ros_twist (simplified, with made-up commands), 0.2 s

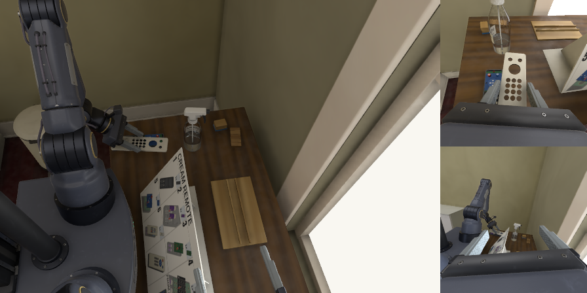R 377 -191 487, -5 99 -10, 97 7 22, 110. L 212 375 93, 69 -15 -70, -22 -98 0, 57. Base. Camera 284 -318 1069, 18 53 -83, 97 -22 7

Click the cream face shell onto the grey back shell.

right_twist: {linear: {x: -0.002, y: 0.001, z: 0.001}, angular: {x: 0.00, y: 0.00, z: 0.00}}
right_gripper: {position: 0.110}
left_twist: {linear: {x: -0.051, y: -0.009, z: -0.097}, angular: {x: 0.01, y: 0.01, z: 0.41}}
left_gripper: {position: 0.047}
cmd_vel: {linear: {x: 0.000, y: 0.000}, angular: {z: 0.00}}
